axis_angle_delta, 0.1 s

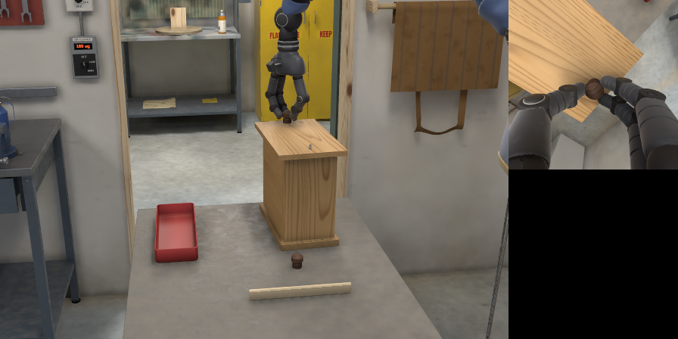R 718 -329 306, -1 2 -100, 75 -66 -2, 19, tips 0 -22 176, 15 20 178, -15 18 177. Base. Camera 668 1509 797, 8 -94 -34, -100 -8 -1

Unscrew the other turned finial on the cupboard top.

position: 0.0 0.1 0.0; rotation: 0.19 0.12 -0.97 0.3; gripper: 0.4; thumb: 0.0 0.6 -0.2; index: 0.0 -0.4 -0.1; middle: 0.0 -0.3 -0.1
base: 0.0 0.0 0.0
